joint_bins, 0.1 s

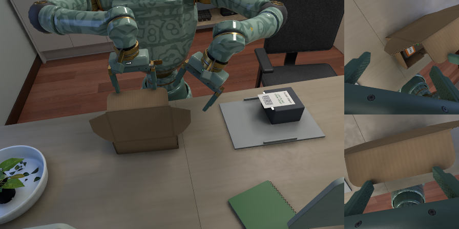R joints 113 13 -92 83 138 -113 103, 521 -22 1002, 0 0 -100, 7 -100 0, 107. L joints 96 41 -73 85 137 -101 42, 564 152 994, -2 -47 -88, -55 -73 40, 108. Torso joints 255. Base. Camera 1153 146 1510, -70 -7 -71, -1 100 -8

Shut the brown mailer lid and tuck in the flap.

123 129 127 131 122 132 128 250 128 128 128 127 128 128 128 250 128 128 128 128
